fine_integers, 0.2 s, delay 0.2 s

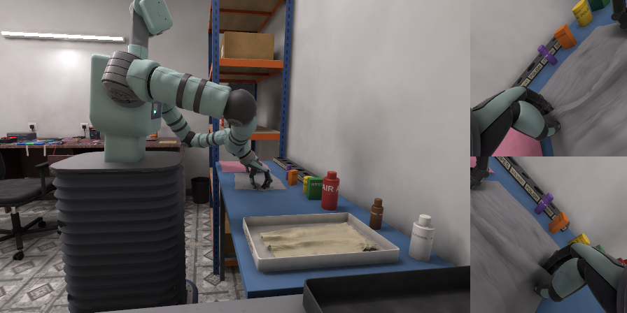R 479 -26 12, 0 0 -100, 100 -2 0, 22, tips 12 20 104, 18 53 104, 3 57 104. L 488 181 12, 2 0 -100, -100 3 -2, 15, tips 13 -29 103, 17 -53 104, 4 -59 105. Base. Camera 264 -927 308, 12 97 -19, 99 -12 1
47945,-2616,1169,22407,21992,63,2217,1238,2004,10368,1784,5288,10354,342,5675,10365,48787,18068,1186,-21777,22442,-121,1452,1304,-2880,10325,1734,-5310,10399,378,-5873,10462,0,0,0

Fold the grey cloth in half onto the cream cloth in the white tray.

48283,-2675,740,22378,21914,142,597,1339,3362,10099,1783,4992,10352,343,5382,10369,48916,18087,845,-21802,22458,-93,45,1380,-3847,10070,1734,-4935,10305,379,-5408,10375,9,2,0
